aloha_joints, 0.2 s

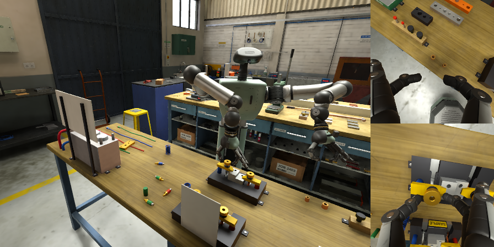R joints 119 18 -125 97 -61 23 94, 552 -105 128, 1 0 -100, 29 96 0, 42, tips 0 -31 145, 23 92 138, 0 29 146, -23 97 134. L joints 123 65 -119 120 -65 -16 -126, 588 334 189, 57 2 -82, 4 -100 0, 39, tips 0 30 129, 23 -101 131, 0 -28 131, -23 -103 129. Torso joints 717. Base. Camera 1435 -231 655, -93 -11 -35, -12 99 2
[2.145, 1.131, -2.073, 2.096, -1.128, -0.282, -2.200, 0.31, 0.000, 0.030, 0.129, 0.023, -0.101, 0.131, 0.000, -0.028, 0.131, -0.023, -0.103, 0.129, 2.080, 0.317, -2.183, 1.694, -1.071, 0.409, 1.633, 0.34, 0.000, -0.031, 0.145, 0.023, 0.092, 0.138, 0.000, 0.029, 0.146, -0.023, 0.097, 0.134, 0.717, 0.000, 0.000, 0.000]

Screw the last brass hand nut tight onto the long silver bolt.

[2.148, 1.130, -2.071, 2.095, -1.130, -0.280, -2.199, 0.32, 0.000, 0.030, 0.129, 0.023, -0.103, 0.128, 0.000, -0.027, 0.131, -0.023, -0.103, 0.129, 2.102, 0.299, -2.217, 1.695, -1.038, 0.431, 1.175, 0.34, 0.000, -0.032, 0.145, 0.023, 0.101, 0.131, 0.000, 0.029, 0.146, -0.023, 0.102, 0.130, 0.716, 0.000, 0.000, 0.000]
